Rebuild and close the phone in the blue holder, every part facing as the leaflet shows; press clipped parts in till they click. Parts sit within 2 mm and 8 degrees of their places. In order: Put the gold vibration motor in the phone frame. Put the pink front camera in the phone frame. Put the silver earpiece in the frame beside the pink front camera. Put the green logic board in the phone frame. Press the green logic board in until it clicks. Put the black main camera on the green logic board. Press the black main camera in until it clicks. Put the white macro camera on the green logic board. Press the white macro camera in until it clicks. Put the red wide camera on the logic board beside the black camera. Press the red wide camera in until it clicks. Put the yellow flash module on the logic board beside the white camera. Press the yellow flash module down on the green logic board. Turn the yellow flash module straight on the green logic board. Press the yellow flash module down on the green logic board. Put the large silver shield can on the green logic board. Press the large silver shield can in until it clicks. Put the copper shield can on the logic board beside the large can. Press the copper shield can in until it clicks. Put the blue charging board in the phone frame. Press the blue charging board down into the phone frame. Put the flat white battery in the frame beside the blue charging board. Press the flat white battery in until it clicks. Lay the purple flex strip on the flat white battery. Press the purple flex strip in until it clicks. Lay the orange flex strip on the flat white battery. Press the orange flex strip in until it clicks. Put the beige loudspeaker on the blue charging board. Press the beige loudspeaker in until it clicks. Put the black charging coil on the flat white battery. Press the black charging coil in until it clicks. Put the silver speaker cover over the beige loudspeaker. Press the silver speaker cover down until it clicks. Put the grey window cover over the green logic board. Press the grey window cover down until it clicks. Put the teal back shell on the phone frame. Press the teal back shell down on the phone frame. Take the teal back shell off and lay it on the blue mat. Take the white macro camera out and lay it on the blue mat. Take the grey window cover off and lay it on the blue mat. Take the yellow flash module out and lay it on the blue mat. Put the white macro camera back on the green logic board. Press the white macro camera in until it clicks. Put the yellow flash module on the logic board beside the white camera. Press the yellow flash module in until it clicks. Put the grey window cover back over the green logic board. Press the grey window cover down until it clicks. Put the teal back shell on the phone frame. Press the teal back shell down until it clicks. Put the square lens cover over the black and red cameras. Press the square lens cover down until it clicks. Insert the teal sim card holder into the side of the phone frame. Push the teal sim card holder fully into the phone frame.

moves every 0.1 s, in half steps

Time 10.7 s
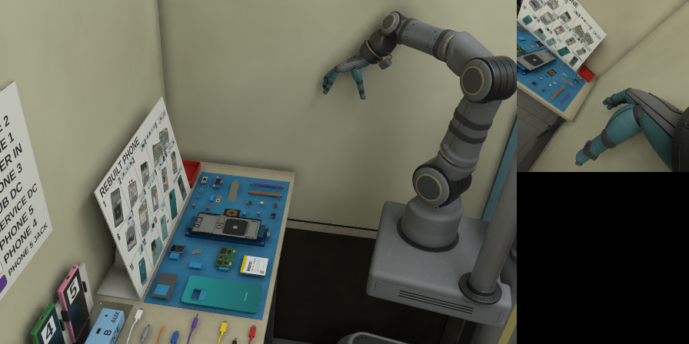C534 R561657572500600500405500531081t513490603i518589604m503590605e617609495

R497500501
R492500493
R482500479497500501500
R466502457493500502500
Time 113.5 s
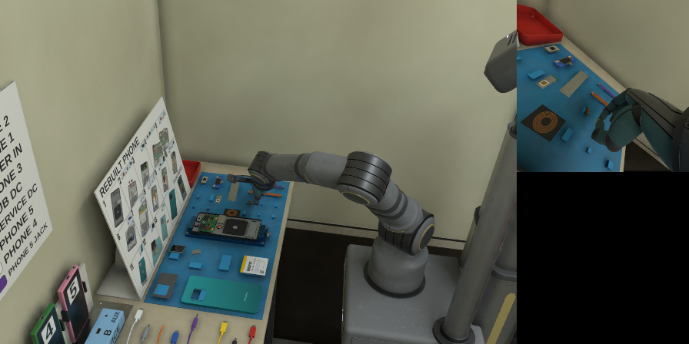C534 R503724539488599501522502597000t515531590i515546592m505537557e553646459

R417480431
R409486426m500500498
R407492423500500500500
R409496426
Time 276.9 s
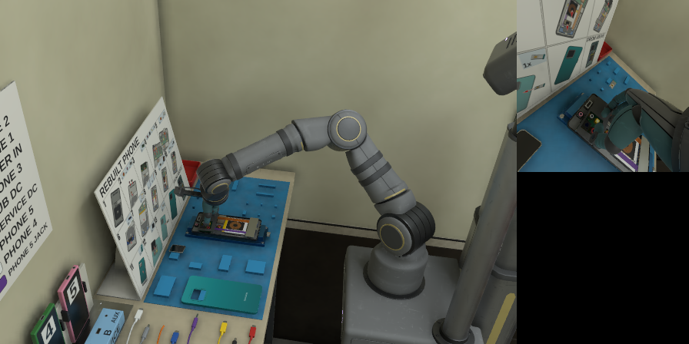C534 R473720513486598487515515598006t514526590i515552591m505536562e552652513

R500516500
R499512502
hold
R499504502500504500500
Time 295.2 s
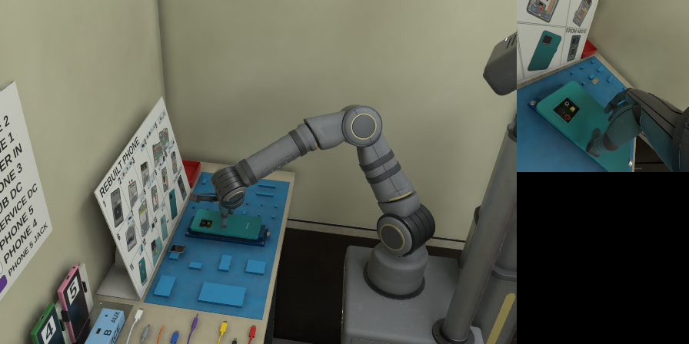C534 R485718512491600499516502599019t514518591i514562591m505537563e558644506

R501500498495500503500t501509499i501490500
R501500496495500503500t500500499i500500499m500500499
R499500496493500502500t500502499i500499499m500500497
R499500496492498504500t500497500i500497500m501500500
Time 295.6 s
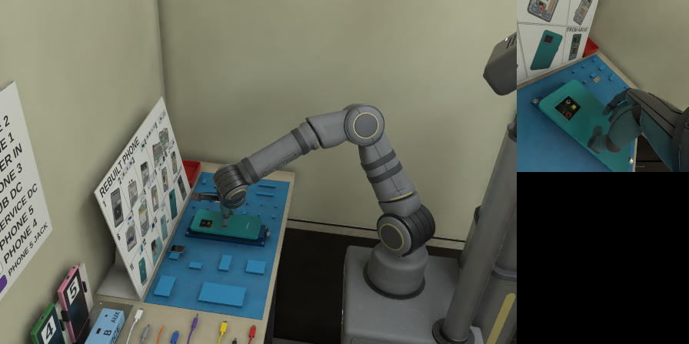C534 R485718512490599496516505599014t514521590i514557591m505537562e559643506

R499500497492500504500t500502501i500496501m500500501
R501500498495500503500t501503501i500497501
R499500496495500503500
R499500496495498503500t501504500i500499500
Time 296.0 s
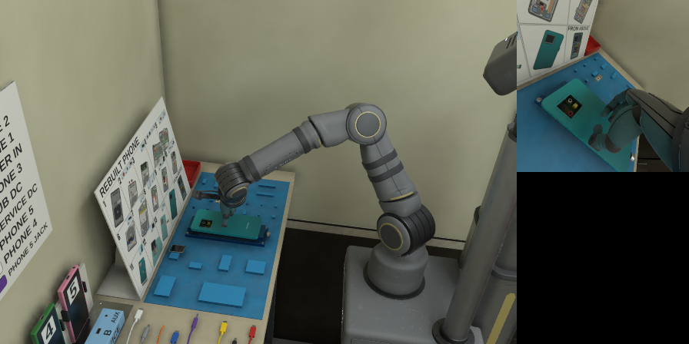C534 R485718511488599493516509598009t514523591i515554592m505536562e560643507

R501500498495500503500t500501499i500497499m500500499
R501502498496500501500i500499500m500501500
R501502498496500501500i500498499m500501500
R499502497t500502499i500497499m500500499
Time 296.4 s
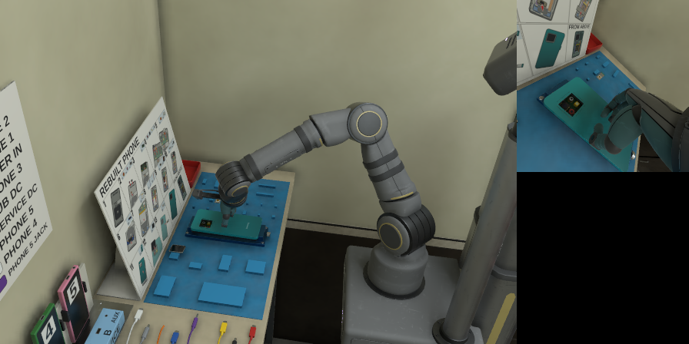C534 R485718510487599489515513598008t514525590i515552591m505537562e561643507

R501500498497500503500t500501500i500501500m500499500
Rt500501501
R500502500497500501500m500500501
hold
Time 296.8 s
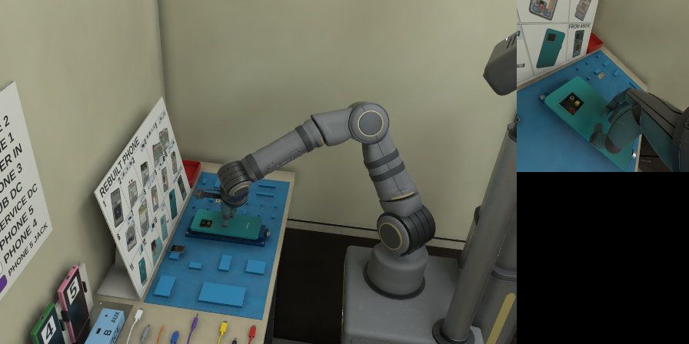C534 R485719510486598488515514598007t515526591i515553591m505536562e561642507

R498502499
R500502500497500501500
hold
hold
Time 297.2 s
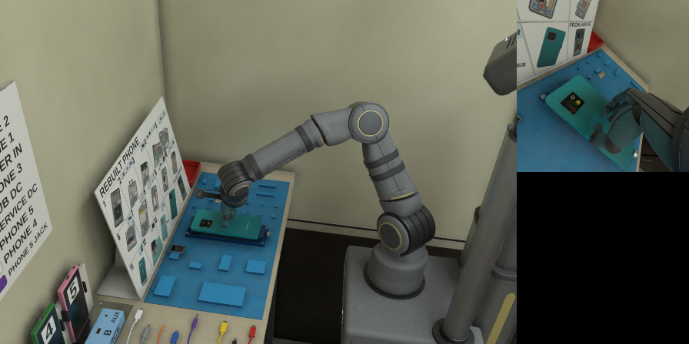C534 R485719510485598487515515598007t515526591i515553591m505537562e562642507

hold
R498506499501496498500
R498514499503494499500
R499518502
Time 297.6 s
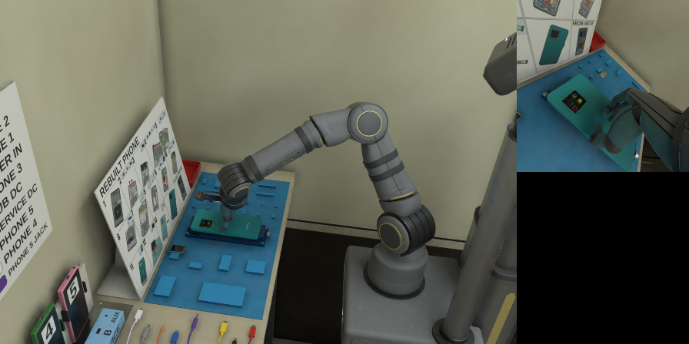C534 R484721509486598487513515598007t515526591i515553591m505537562e561643508

R499516502
R500518500
R501522498
R499528497
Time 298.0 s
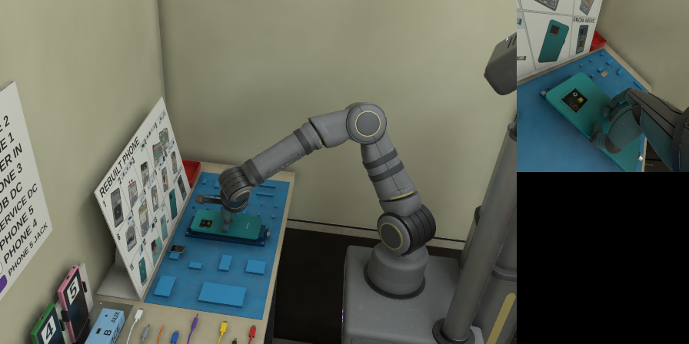C534 R485723510486598488512513598006t515526591i515552589m505537562e560643508

R499532496i499501502
Rt500502500i499502503
Rt501506498i500498501m500500498
R499530496t501512496i501493499m500500497
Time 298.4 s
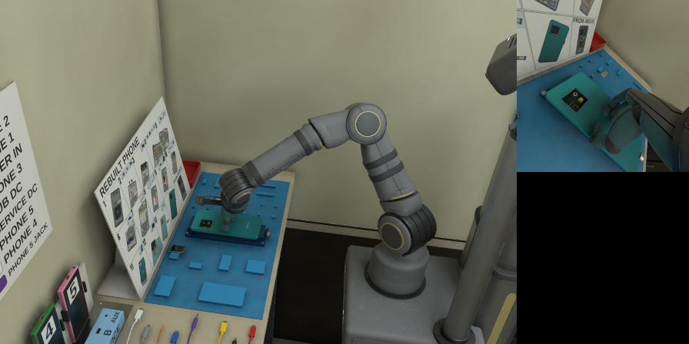C534 R485723510485598490512512598005t515527589i516552588m505537562e560643508

R499528496t502517492i502488496
R498516493m500500497
R497504491t501506498i501492499m500500497
R497494491t499489505i498505506m500500502
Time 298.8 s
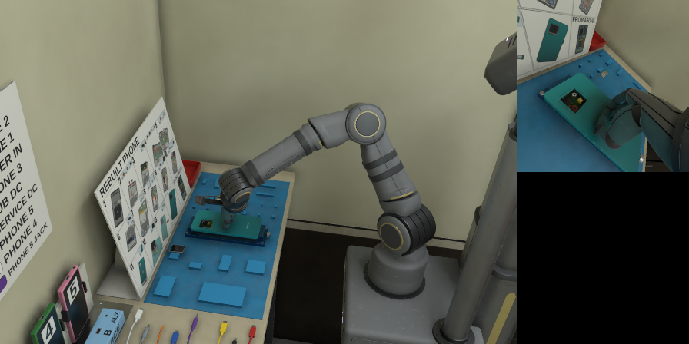C534 R485723511486598490512512598000t516537586i516548587m505537558e560643508

R498486493i498507507m500500504
R499478497i498509506
R499476502
R499482502498500499500i500501500
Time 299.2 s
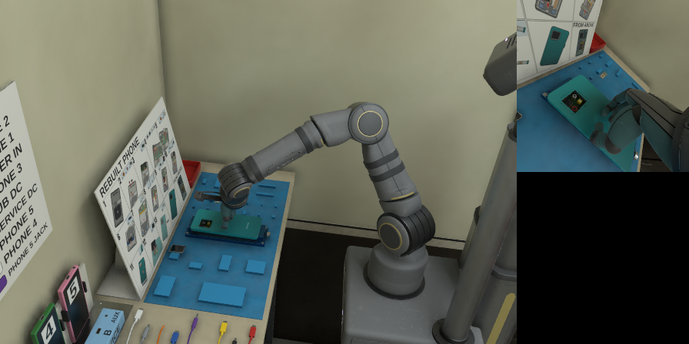C534 R484719509486598488512514598007t515527590i514556594m505537562e561642507

Ri501498498
Ri501497498
hold
hold
R502510501500496500500
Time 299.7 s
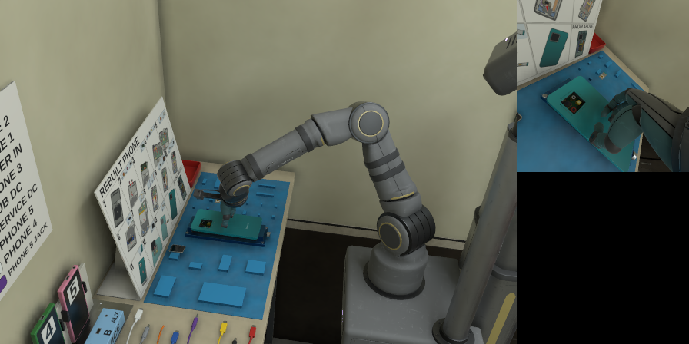C534 R484719510486598487512514598006t515526590i515553592m505537562e562642507

R501518503500494500500
R501520503
R499518502
R500522500
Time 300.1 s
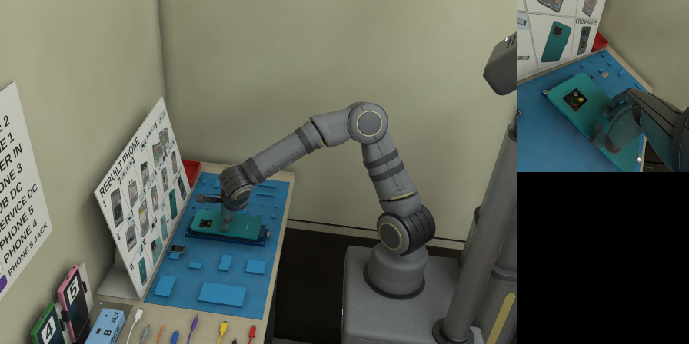C534 R485722510487598487510514599006t515526590i515553591m505537562e561643508

R501528498
R499534496i499501501
R500540494i499502503
R500540494t500500501i499503504
